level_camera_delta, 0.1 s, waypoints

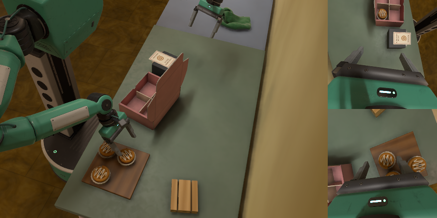R -101 1001 596, 40 89 -23, -52 1 -86, 83. L 209 859 1122, -33 86 -39, -77 0 64, 110. Base. Camera 1113, 4 79 61, 100 -4 0

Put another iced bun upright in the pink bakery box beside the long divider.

R495523487500501501500 L500501501 B500500501
